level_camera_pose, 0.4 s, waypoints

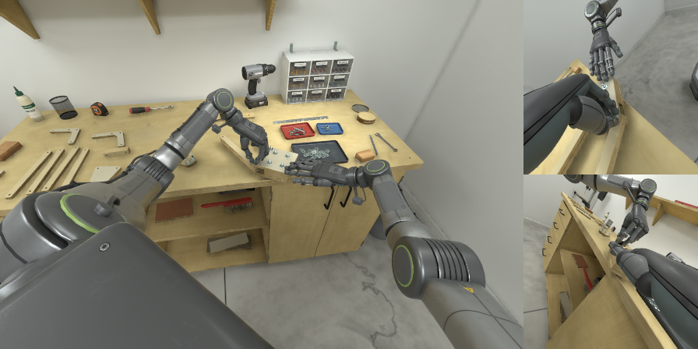R 176 634 565, -33 92 20, -80 -39 46, 27, tips 66 123 89, 30 164 123, 5 172 131, -20 166 123, -47 145 104. L -28 569 665, 0 100 0, -99 0 17, 0, tips 18 -47 148, 28 -64 149, 7 -66 148, -12 -49 69, -25 -48 62. Camera 1545, 0 70 72, 100 0 0
R544658391467592520420461546027t500500500i500500500m500500500r500500500l500500500 L493642416500600500401500517000t500500500i500500500m500500500r500500500l500500500

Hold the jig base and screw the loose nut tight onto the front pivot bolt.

R544660391469593518420464547012i500501499m500490508 L493642417500600500427500568000t501488496i499506498m500503499r500498498l500499499
